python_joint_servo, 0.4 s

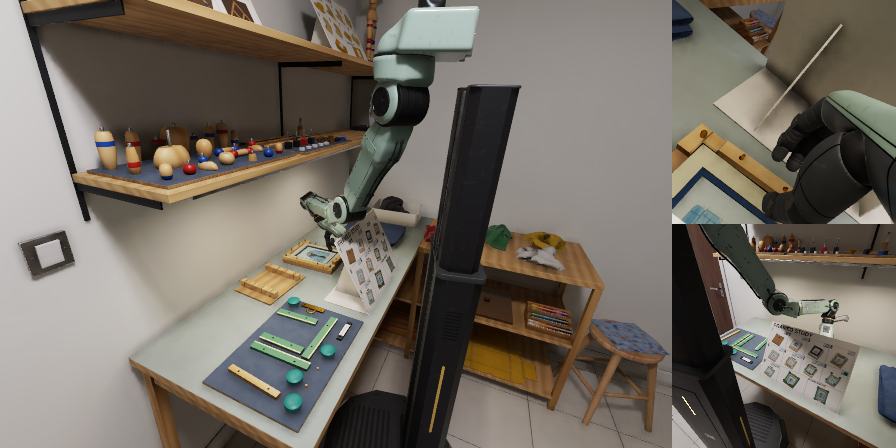R joints 48 26 59 -27 -110 135, 319 -423 86, 0 -4 -100, -99 10 0, 35, tips 19 29 148, 31 83 150, 8 83 149, -13 49 77. Torso joints 820. Base. Camera 55 855 741, 19 -91 -38, -98 -22 3
arm.servo_j([0.842, 0.450, 1.023, -0.470, -1.924, 2.354])
arm.gripper.move(0.035)
arm.move_thumb(0.019, 0.029, 0.148)
arm.move_index(0.031, 0.083, 0.150)
arm.move_middle(0.008, 0.083, 0.149)
arm.move_ring(-0.013, 0.049, 0.077)
torso.move(0.820)
base.move(0.000, 0.000, 0.000)

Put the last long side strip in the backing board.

arm.servo_j([0.639, 0.412, 1.111, -0.538, -1.891, 2.180])
arm.move_ring(-0.013, 0.048, 0.079)
